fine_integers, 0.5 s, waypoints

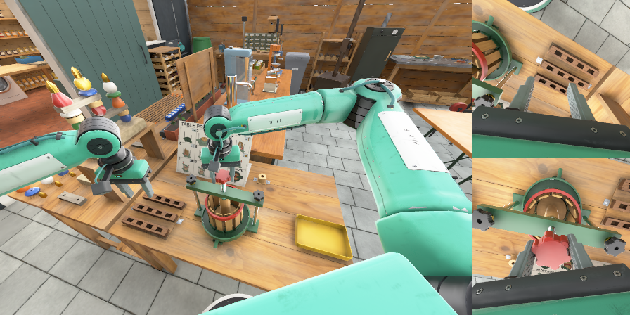R 483 -58 291, -1 0 -100, 13 99 0, 50. L 482 200 294, 1 0 -100, 20 98 0, 51. Base. Camera 134 -20 699, 72 -17 -67, -24 -97 0
48278,-5842,29120,-1991,-31228,0,5005,48205,19987,29352,3075,31201,-29,5122,0,0,0

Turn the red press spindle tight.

48758,-5626,29110,-14890,-27657,99,3908,48302,20013,29354,3077,31207,-33,5122,16,-20,-5
